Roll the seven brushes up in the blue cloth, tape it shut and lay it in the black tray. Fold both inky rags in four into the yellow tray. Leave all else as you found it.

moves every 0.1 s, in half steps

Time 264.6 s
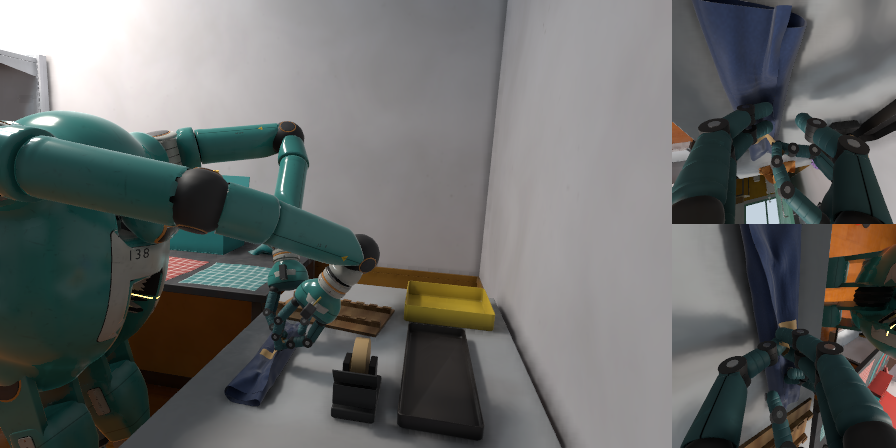C509 R480590448442580512421440516000t500495646i512499646m488502648e452518406 L481593466513586451597479489024t500521646i512480647m488480647e468492551

R506504498500500502500
R508504498
R506504500
R506502500
hold
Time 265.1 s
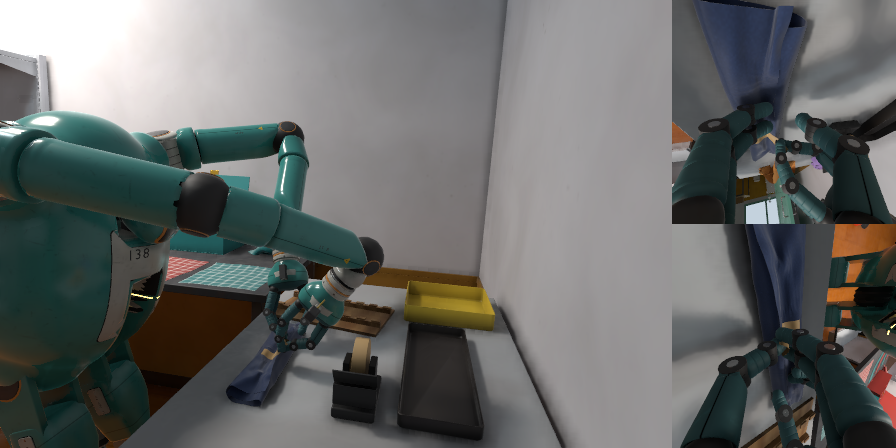C509 R481590448441580512422440516000t500495646i512499646m488503648e452520409 L481593466513586451597479489024t500521646i512480647m488480647e468492551

hold
hold
hold
Rt500509496m500492496
Rt500501497i500503499m500499497
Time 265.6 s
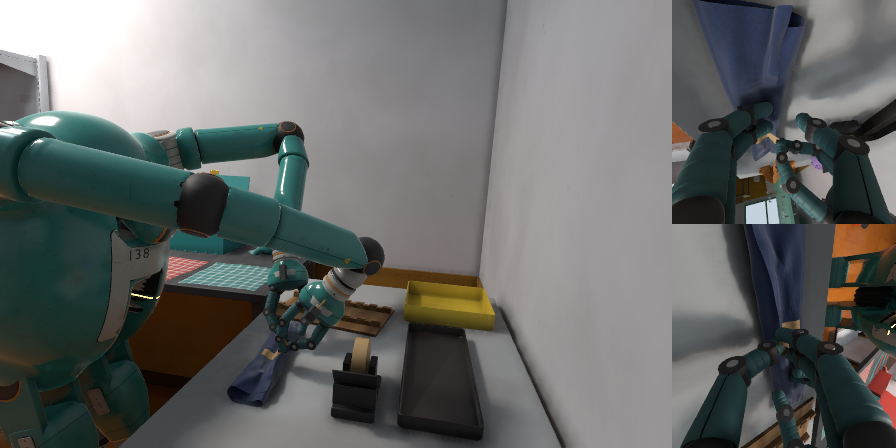C509 R481590448441580512422440516000t500495646i512499646m488503648e452520409 L481593466513586451597479489024t500521646i512480647m488480647e468492551

Rt500491499i500513500m500510499
Rt500485500i500518501m500516499
Rt500483501i500521502m500517500
Rt500483502i500522503
Rt500495501i500508501m500504501
